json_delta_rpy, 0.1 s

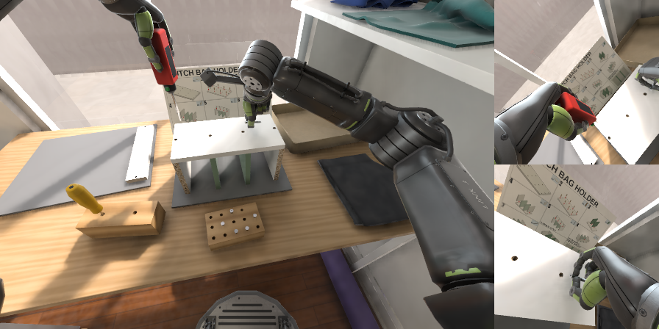R 562 -9 205, 0 0 -100, 100 -1 0, 0, tips 17 36 106, 22 51 108, 7 45 63, -10 42 56, -22 42 51. L 570 200 374, -2 -3 -100, -99 15 2, 36, tips 19 -22 124, 21 -73 126, 3 -72 125, -12 -66 122, -27 -68 109. Base. Head 0 47. Camera 104 1 525, 68 0 -74, 0 -100 0

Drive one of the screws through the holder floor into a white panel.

{"left": {"grip": 0.21}}
